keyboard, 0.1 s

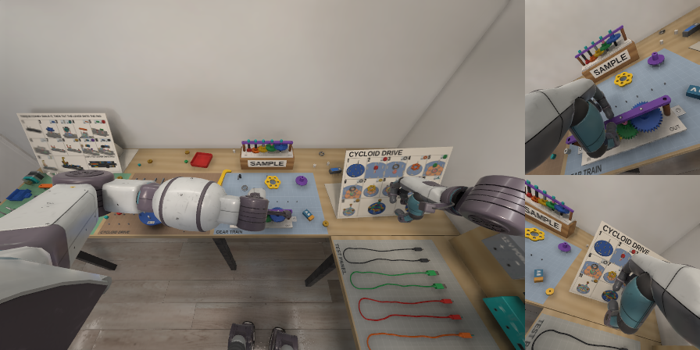R 425 498 281, 0 100 0, 14 0 99, 11, tips 24 36 133, 26 80 135, 9 54 93. L -10 644 347, 4 100 2, 11 1 -99, 1, tips 24 -42 133, 28 -71 135, 9 -56 78. Base. Head 9 50. Camera 710, 0 76 64, 100 0 0

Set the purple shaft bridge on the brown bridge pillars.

L> f2 x1
